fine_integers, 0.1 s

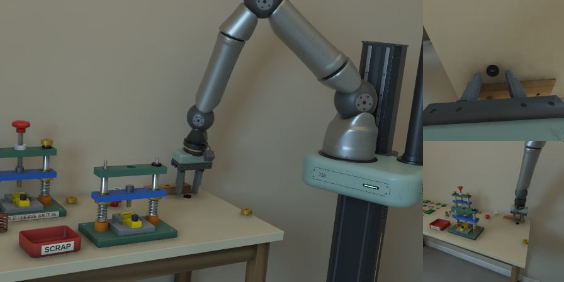R 277 -375 821, -6 -16 -99, 93 -36 0, 44. Base. Camera 1639 654 1304, -80 -56 -19, -59 80 9
27741,-37474,82114,25015,17229,-2101,4424,0,0,0

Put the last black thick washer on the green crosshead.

27690,-37369,81492,25024,17220,-2093,4424,2,2,0
